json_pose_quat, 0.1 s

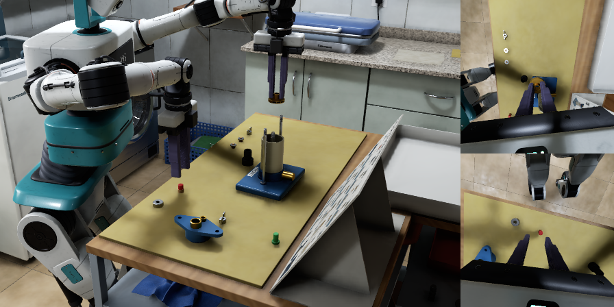R 335 -158 85, 0 0 -100, 22 98 0, 42. L 560 63 225, 0 0 -100, 99 -13 0, 17. Base. Camera 635 -1383 713, -13 90 -42, 99 14 1
{"right": {"position": [0.335, -0.158, 0.085], "rotation": [0.002, 0.110, 0.994, 0.001], "gripper": 0.042}, "left": {"position": [0.560, 0.063, 0.225], "rotation": [0.000, 0.752, 0.659, -0.001], "gripper": 0.017}, "base": [0.000, 0.000, 0.000]}

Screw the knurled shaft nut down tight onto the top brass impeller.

{"right": {"position": [0.331, -0.159, 0.079], "rotation": [-0.001, 0.069, 0.998, 0.000]}, "left": {"position": [0.561, 0.064, 0.224], "rotation": [0.001, 0.751, 0.660, -0.002], "gripper": 0.000}}
